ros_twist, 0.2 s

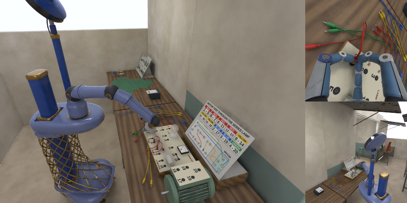R 585 -6 73, -19 63 -75, 89 43 13, 7, tips 0 -14 132, 11 5 131, -1 9 130. Base. Camera 642 -1081 909, -2 88 -48, 100 3 1

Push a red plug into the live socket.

twist: {linear: {x: 0.010, y: -0.008, z: -0.002}, angular: {x: -0.97, y: 0.02, z: 0.10}}
gripper: {position: 0.000}
thumb: {thumb_x: 0.000, thumb_y: -0.005, thumb_z: 0.004}
index: {index_x: 0.006, index_y: 0.006, index_z: 0.010}
middle: {middle_x: -0.011, middle_y: 0.006, middle_z: 0.011}
cmd_vel: {linear: {x: 0.000, y: 0.000}, angular: {z: 0.00}}
